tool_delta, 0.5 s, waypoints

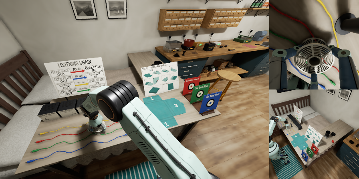R -266 699 356, 1 100 0, 80 -1 59, 52, tips 0 -39 145, 27 16 144, -28 16 144. Base. Camera 719, 0 66 75, 100 0 0

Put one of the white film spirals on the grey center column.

R502501474500500507485t500508498i488494497m512494497
